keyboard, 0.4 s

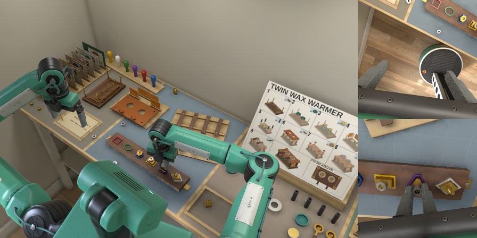R -75 1111 784, 0 100 0, 93 0 -37, 17. L -395 852 802, 1 100 0, 93 0 -37, 110. Base. Camera 1166, -1 73 68, 100 1 0

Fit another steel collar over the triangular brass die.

R> f8 x17
